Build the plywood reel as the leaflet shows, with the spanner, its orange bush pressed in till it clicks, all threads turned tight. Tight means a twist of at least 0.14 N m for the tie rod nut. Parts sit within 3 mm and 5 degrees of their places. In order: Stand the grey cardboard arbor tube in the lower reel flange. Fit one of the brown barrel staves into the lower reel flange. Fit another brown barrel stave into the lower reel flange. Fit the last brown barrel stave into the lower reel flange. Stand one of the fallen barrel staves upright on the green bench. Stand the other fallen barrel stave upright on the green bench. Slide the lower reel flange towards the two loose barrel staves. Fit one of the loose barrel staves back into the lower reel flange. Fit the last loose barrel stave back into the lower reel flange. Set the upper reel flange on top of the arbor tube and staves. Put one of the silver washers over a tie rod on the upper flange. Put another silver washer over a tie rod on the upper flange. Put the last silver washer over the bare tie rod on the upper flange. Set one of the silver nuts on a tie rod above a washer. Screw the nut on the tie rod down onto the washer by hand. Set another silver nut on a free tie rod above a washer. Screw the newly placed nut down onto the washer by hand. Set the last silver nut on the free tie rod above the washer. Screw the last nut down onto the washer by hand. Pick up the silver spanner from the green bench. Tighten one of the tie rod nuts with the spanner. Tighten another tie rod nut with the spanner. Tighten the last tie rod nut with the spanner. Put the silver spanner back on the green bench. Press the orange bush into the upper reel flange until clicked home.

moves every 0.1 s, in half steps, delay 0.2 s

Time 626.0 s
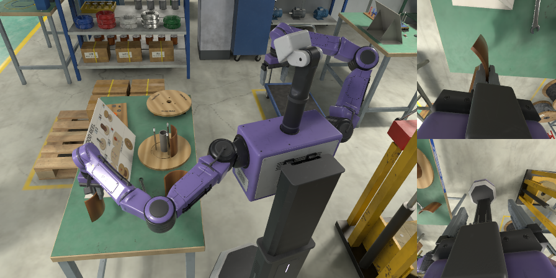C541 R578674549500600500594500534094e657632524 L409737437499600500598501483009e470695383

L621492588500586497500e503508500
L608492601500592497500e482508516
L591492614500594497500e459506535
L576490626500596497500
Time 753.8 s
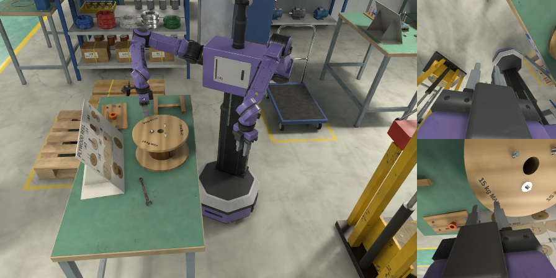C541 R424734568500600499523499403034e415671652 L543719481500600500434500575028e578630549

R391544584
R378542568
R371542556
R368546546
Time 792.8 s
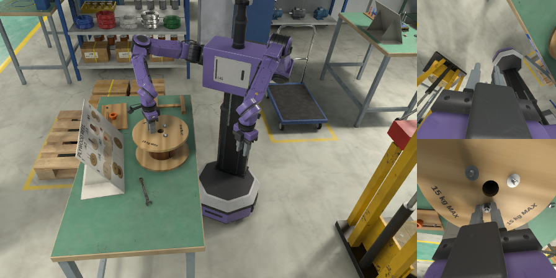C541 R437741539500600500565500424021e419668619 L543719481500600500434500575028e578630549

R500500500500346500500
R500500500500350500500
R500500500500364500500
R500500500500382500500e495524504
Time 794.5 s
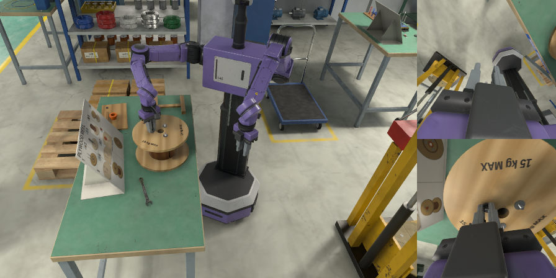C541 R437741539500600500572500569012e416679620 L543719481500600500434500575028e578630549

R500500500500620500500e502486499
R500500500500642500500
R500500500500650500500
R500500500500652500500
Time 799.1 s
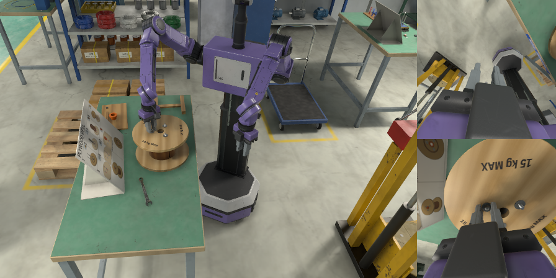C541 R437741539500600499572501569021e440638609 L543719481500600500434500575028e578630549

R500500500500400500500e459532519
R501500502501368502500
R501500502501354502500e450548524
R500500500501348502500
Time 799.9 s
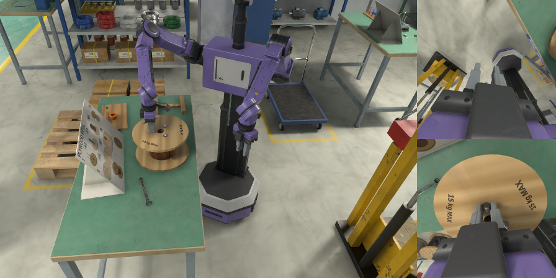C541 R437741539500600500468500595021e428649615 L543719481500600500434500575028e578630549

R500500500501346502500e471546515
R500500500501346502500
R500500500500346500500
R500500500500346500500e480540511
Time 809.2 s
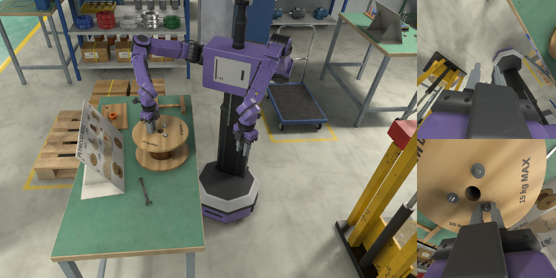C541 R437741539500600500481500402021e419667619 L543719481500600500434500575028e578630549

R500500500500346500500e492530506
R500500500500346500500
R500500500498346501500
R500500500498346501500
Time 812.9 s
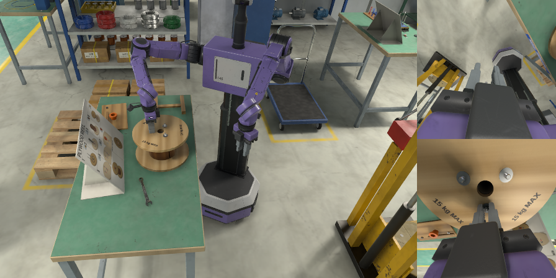C541 R437742539500600500494500400012e418669619 L543719481500600500434500575028e578630549

R500498500500654500500
R500498500500654500500
R500498500500654500500
R500498500500654500500e513466494
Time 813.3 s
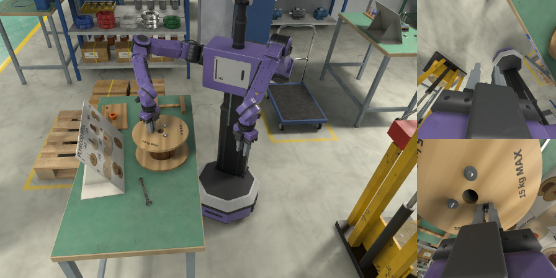C541 R437742539500600500422500437012e420664618 L543719481500600500434500575028e578630549

R500498500499654498500
R501498502500654500500
R501498502500654500500e519462492
R501498502500654500500
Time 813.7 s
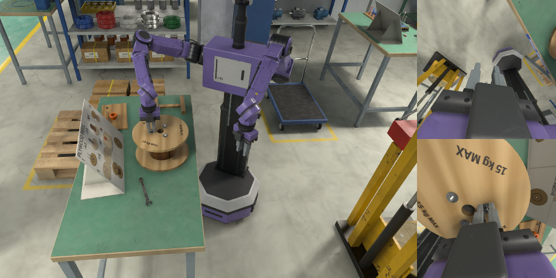C541 R437742539500600500401500516012e422658617 L543719481500600500434500575028e578630549

R501498502500656500500
R501498502500654500500e528456488
R501498502499654498500
R501498502499654498500e533458484
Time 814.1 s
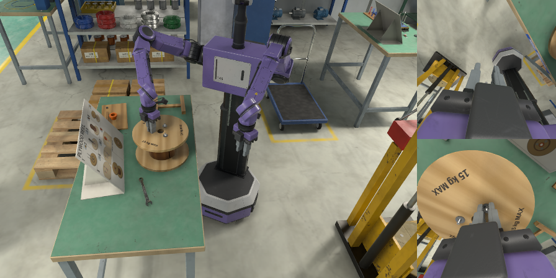C541 R437742539500600500438500578012e427652615 L543719481500600500434500575028e578630549

R501498502500654500500
R501498502500654500500e544454478
R501498502500654500500
R503498500500654500500e568446467
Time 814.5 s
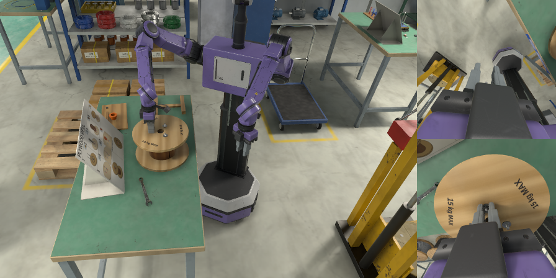C541 R437742539500600500526500597012e432645612 L543719481500600500434500575028e578630549

R503498500502654499500e600436449
R501498502500642500500e615438442
R500496500500600500507
R500496500500556503507
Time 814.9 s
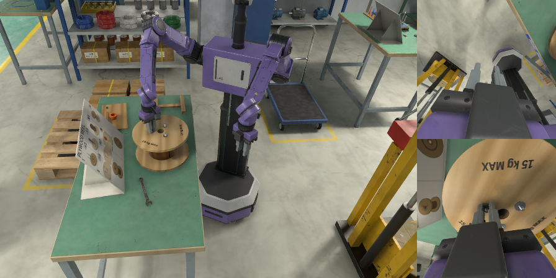C541 R437742539501600500583499556014e445636606 L543719481500600500434501575028e578630549

R498496501498522501507
hold
hold
hold
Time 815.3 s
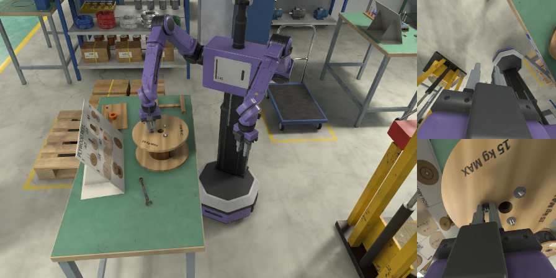C541 R437742539500600499594500534014e451633603 L543719481500600500434500575028e578630549

hold
hold
R498498501501500502510
R498498501501500502508
R501498502
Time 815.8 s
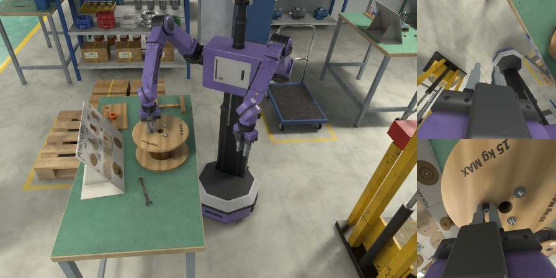C541 R437742539500600499594500533024e451633603 L543719481500600500434500575028e578630549

hold
R501494502
R500474503e516486508
R492456509500496500500e524476514
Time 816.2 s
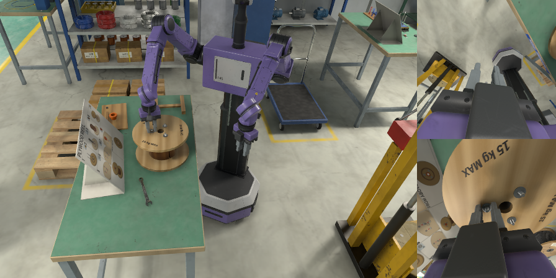C541 R437741539499600500594501533022e452633603 L543719481500600500434500575028e578630549

R478452527500488500500e524470524
R460462547500476500500e504472540
R437484575500466500500
R418504596502458499500
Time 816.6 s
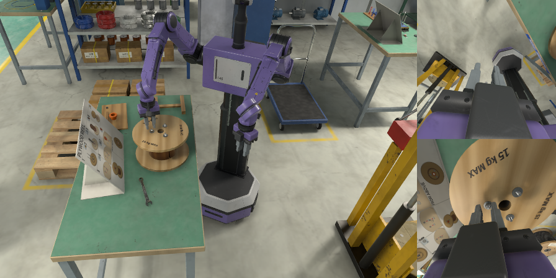C541 R435735542499600499592501538022e455629606 L543719481500600500434500575028e578630549

R405518609502452499500
R401524614502448499500
R401526617500442500500e428520596
R404526617500438500500e428526603
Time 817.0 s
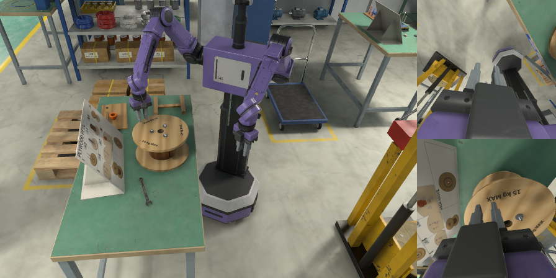C541 R419737560500600499578500562022e446628618 L543719481500600500434500575028e578630549

R402526618501434502500e431534606
R402528618501432502500e439540604
R399528618503430500500e455538592
R401528617503430500500e469530570
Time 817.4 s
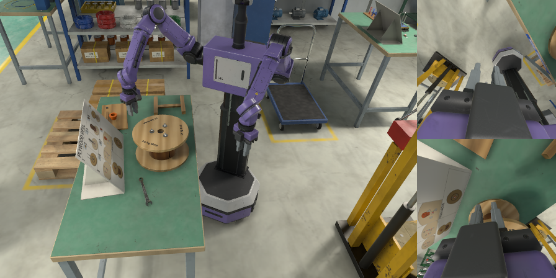C541 R403740578500600499552501586022e435632634 L543719481500600500434500575028e578630549

R401528617503428500500e480522552
R401526617501428502500e485518540
R401526617501428502500e486520531
R399524618501430502500e485524527
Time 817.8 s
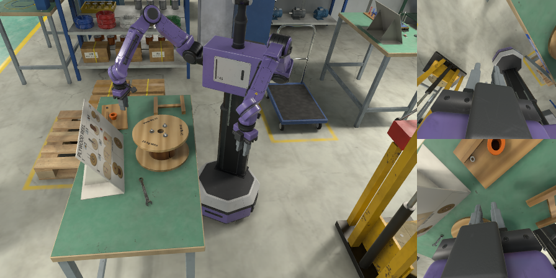C541 R389744594501600500520500598022e431637645 L543719481500600500434500575028e578630549

R399524618501432502500e482528522
R399524618501434502500e478532517
R399526618501436502500e474538515
R401528617501438502500e470546511
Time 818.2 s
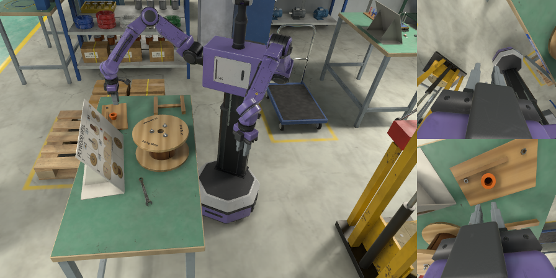C541 R373748612501600500483500598022e428641649 L543719481500600500434500575028e578630549

R406536610501442502500e467554506
R416550600501446502500e463564499
R436572576501454502500e463572491
R454586552500462503500e464574487
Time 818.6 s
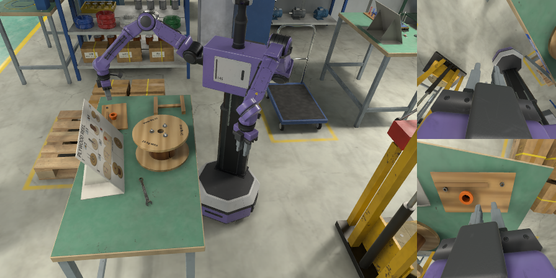C541 R359754629501600500452500588022e423650651 L543719481500600500434500575028e578630549

R474582528500476503500e473562488
R487564513
R497538505
hold
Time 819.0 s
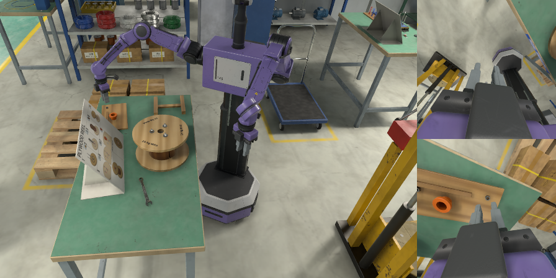C541 R353766636501600500438500579022e418660649 L543719481500600500434500575028e578630549

hold
hold
hold
hold
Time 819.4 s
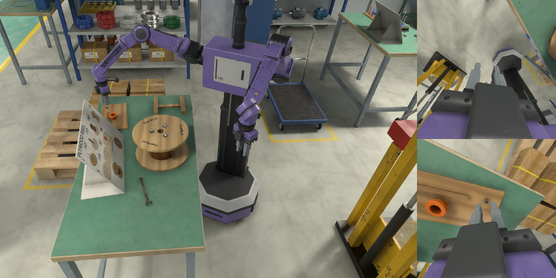C541 R353769636500600500438500579022e417661649 L543719481500600500434500575028e578630549

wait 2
R499516498
R496534498500498500500
R497542500
R497540500
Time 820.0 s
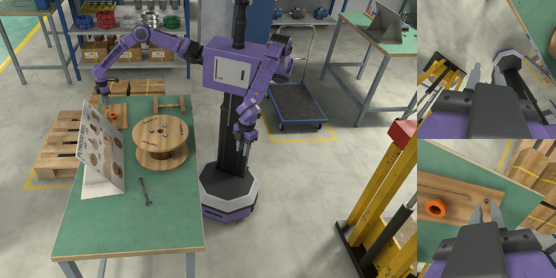C541 R352771636500600500438500578022e417663649 L543719481500600500434500575028e578630549

R499530498500500500500
R500522497
R502512499
hold
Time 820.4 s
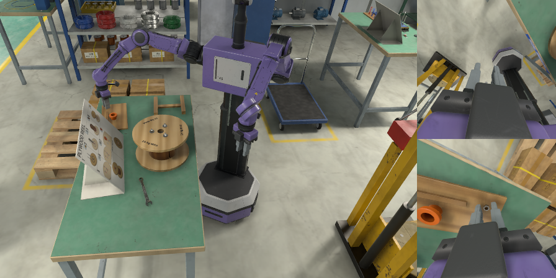C541 R352777636500600500438500578022e416668649 L543719481500600500434500575028e578630549

hold
hold
R500500500500500500478
hold
hold
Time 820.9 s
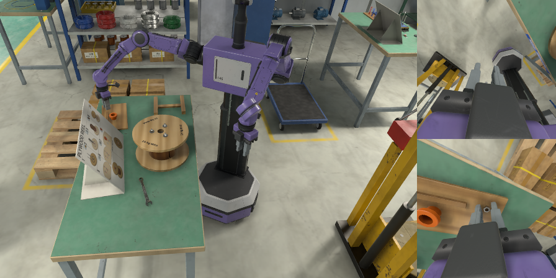C541 R352777636500600500438500578021e415668649 L543719481500600500434500575028e578630549

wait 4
R505478496500494500500
R513456490500486500500
R532438472500468500500
R555436454500450500500
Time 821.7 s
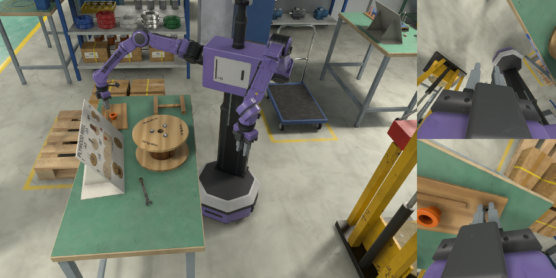C541 R352776635500600500437500577012e416666649 L543719481500600500434500575028e578630549

R579440435500430500500e534410481
R596446421502414499500e541408468
R605450414502400499500e544412462
R607452410502390499500e546418458
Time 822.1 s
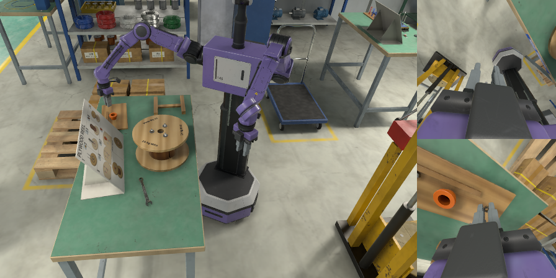C541 R361766628499600500418499557012e421652646 L543719481500600500434500575028e578630549

R607454410500384497500e546428468
R606456411500380497500e545436470
R604458415500378497500e542446479
R601458418502376499500e544450478
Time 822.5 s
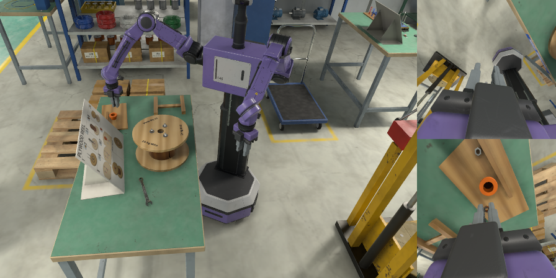C541 R379758613499600500400499495012e428640640 L543719481500600500434500575028e578630549

R596460419500376500500e538458487
R595460420500376500500
R593462421499376498500
R593462421500376497500
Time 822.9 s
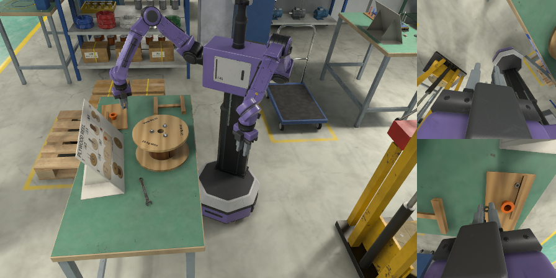C541 R394751600499600500425500434012e435633638 L543719481500600500434500575028e578630549

R592460422502378499500
R592460422500378500500
R592460420500378500500
R595460420499378498500
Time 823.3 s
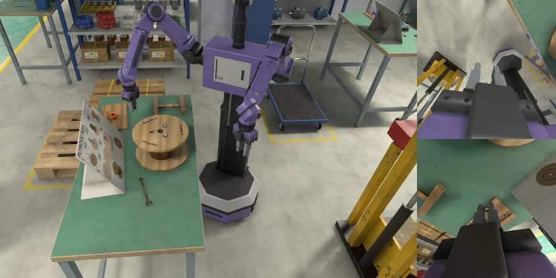C541 R409745588499600501483500401012e437630640 L543719481500600500434500575028e578630549

R595458417499378498500
R599458416499378498500
R601456412500380500500e476526483
R606454411500384500500
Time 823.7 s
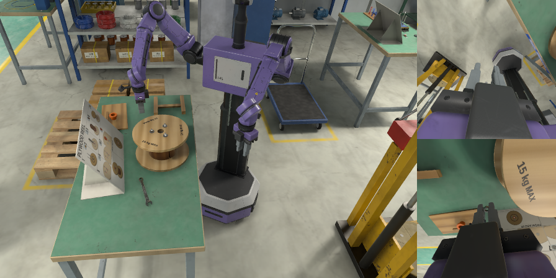C541 R424739575499600500548501412012e436632640 L543719481500600500434500575028e578630549

R606454408499390498500
R604454410500400497500
R595466420500414497500
R582478433499428498500
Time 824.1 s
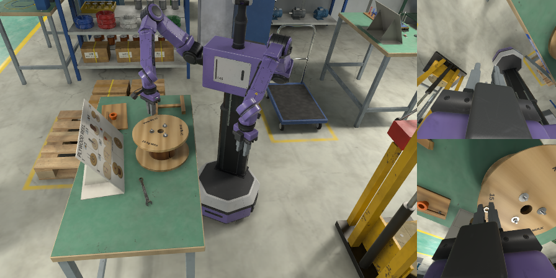C541 R438733563499600500587501450012e433635633 L543719481500600500434501575028e578630550

R560500450499446498500
R538514467499462498500
R519518482499478498500
R509514493
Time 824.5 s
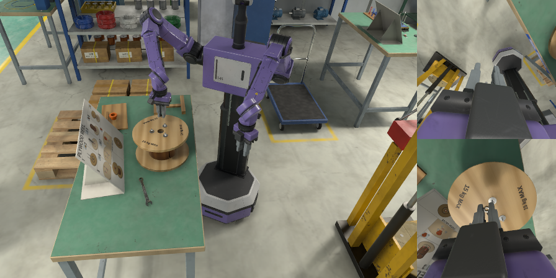C541 R451729553499600501599501487012e434636624 L543719481500600500434500575028e578630549

hold
hold
hold
hold
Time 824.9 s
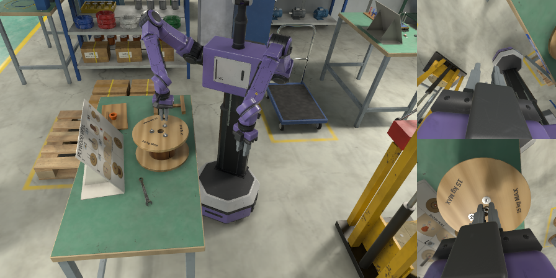C541 R452732551500600500600500494012e434637623 L543719481500600500434500575028e578630549

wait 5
R500500500
hold
hold
R500518500
R498534501
R498540501
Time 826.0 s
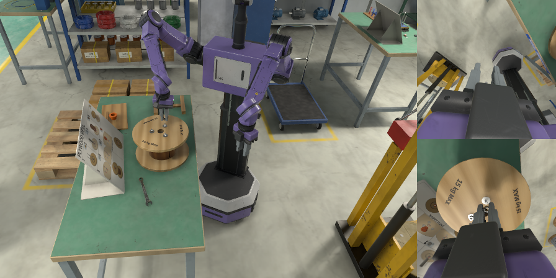C541 R453732551500600500600500494012e434637623 L543719481500600500434500575028e578631549

R497534500
R499524498
R500518500
R501514502
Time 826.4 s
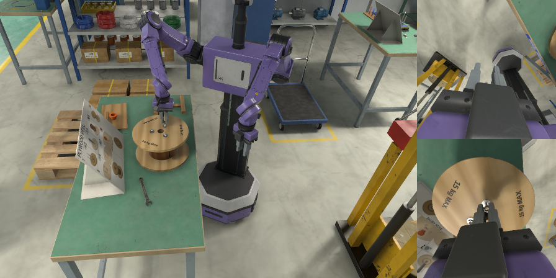C541 R452737551500600500600500494012e433639620 L543719481500600500434500575028e578630549

R500514500
R500514500
R500512500
R500508500
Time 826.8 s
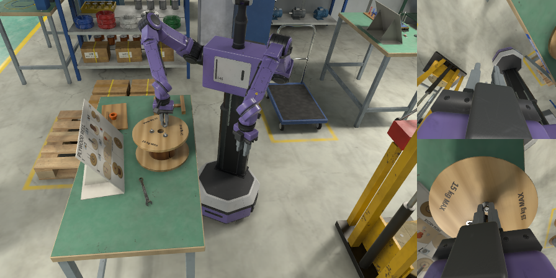C541 R452740551500600500600500494012e433640619 L543719481500600500434500575028e578630549

hold
hold
R500508500500544500500
R500508500500590500500
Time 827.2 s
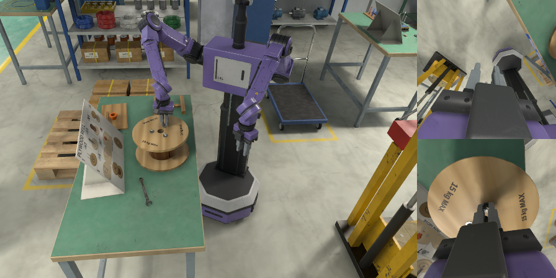C541 R452740551500600500600500494012e433640619 L543719481500600500434500575028e578630549

R500508500500628500500
R500506500500642500500
R500506500502648499500
R500506500502650499500
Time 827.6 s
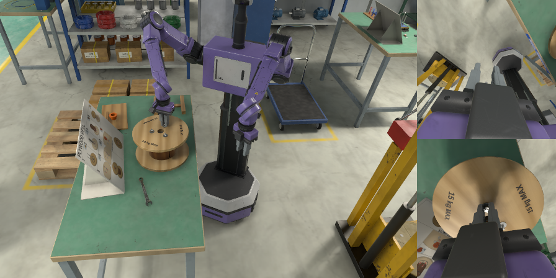C541 R452740551500600500587500452012e440634616 L543719481500600500434500575028e578631549

R498506501500650500500
R498506501500650500500
R498506501500650500500
R498506501500650500500
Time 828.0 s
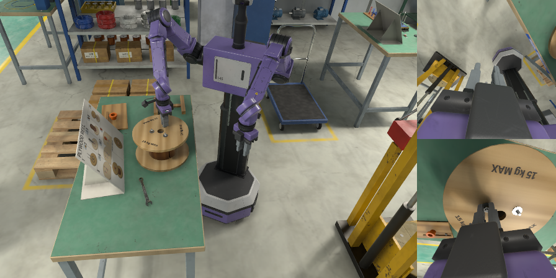C541 R452740551500600500526500404012e451628612 L543719481500600500434500575028e578631549

R498506501501650502500
R498506501503650500500
R498506501502650499500
R500506503502650499500
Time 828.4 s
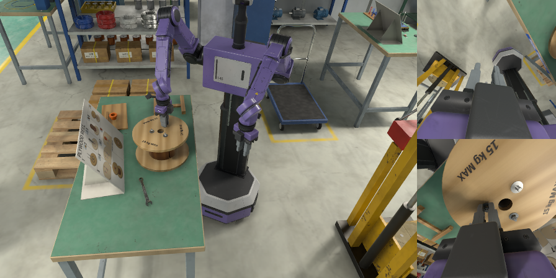C541 R452740551500600499449499414012e463624608 L543719481500600500434500575028e578631549

R500506503500650500500
R500506503501650502500
R500506503501650502500
R500506503502650499500
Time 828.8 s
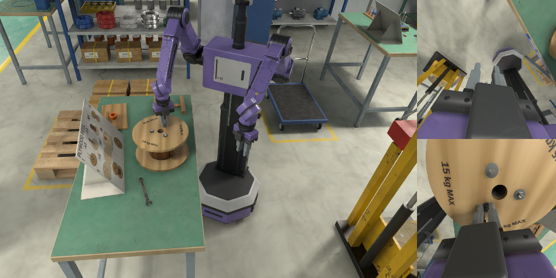C541 R452740551500600499401500487012e473623604 L543719481500600500434500575028e578631549

R500506503502650499500
R500506503502650499500e544510478
R501506502500650500500e527506486
R501506502500650500500e509504493
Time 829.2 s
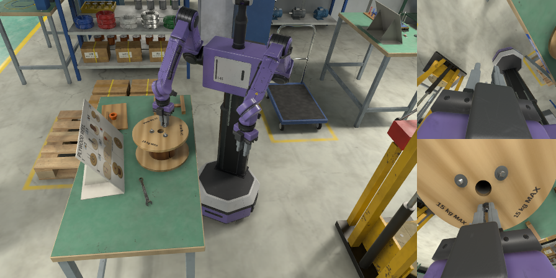C541 R452741551500600500416500555012e483625600 L543719481500600500434500575028e578630549

R501506502500650500500e502502496
R501506502502650499500e500502497
R501504502502650499500e499502498
R501504502502650499500e499502498
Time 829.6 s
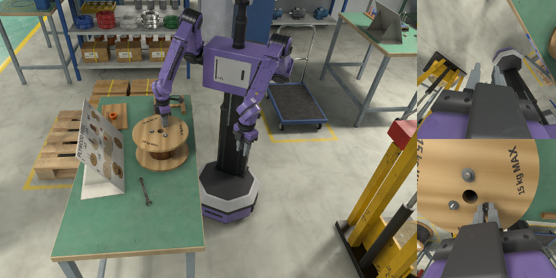C541 R452741551500600500492500600012e485625599 L543719481500600500434500575028e578630549

R501504502500650500500e499502498
R501504502500642500500e500502497
R501504502500606500500
hold
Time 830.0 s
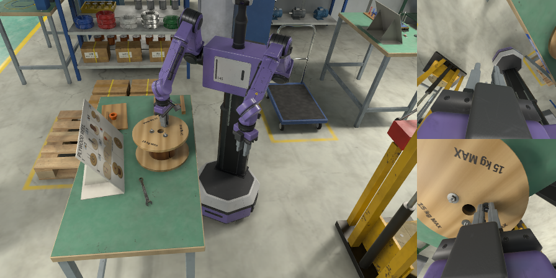C541 R452741551500600500558500581012e485625599 L543719481500600500434500575028e578630549

hold
hold
hold
hold
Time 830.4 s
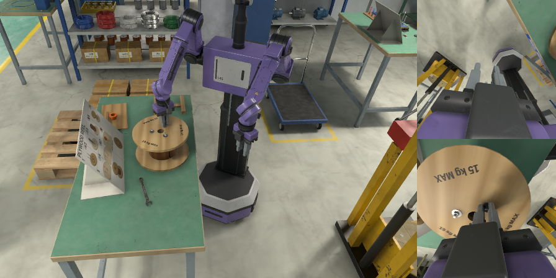C541 R452741551500600500583500556012e485625599 L543719481500600500434500575028e578630549

R500504500500502500510
R500504500500500500509
R500502500500492500500
R500500500500454500500
